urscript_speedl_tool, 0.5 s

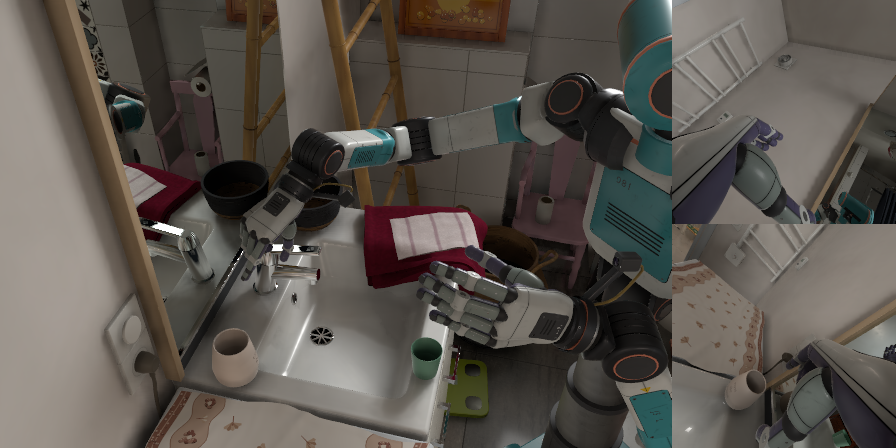R -154 777 844, -25 96 -11, -61 -24 -76, 53, tips 15 -2 122, 15 97 121, 6 36 87, -9 31 78, -18 32 70. L 119 500 538, -76 -14 64, 53 43 73, 93, tips 15 10 122, 21 -103 119, 4 -105 123, -13 -106 119, -28 -101 98. Camera 989, -2 63 78, 100 4 0

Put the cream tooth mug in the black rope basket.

speedl(in_tool([0.014, 0.114, 0.107, 0.30, -0.45, -0.40]), a=5) # right
rq_move(109) # right
set_thumb([0.000, 0.000, 0.000]) # right
set_index([0.000, 0.000, 0.000]) # right
set_middle([0.000, 0.000, 0.000]) # right
set_ring([0.000, 0.000, 0.000]) # right
set_little([0.000, 0.000, 0.000]) # right
speedl(in_tool([0.000, 0.000, 0.000, 0.00, 0.00, 0.00]), a=5) # left
rq_move(0) # left
set_thumb([0.000, 0.000, 0.000]) # left
set_index([0.000, 0.000, 0.000]) # left
set_middle([0.000, 0.000, 0.000]) # left
set_ring([0.000, 0.000, 0.000]) # left
set_little([0.000, 0.000, 0.000]) # left
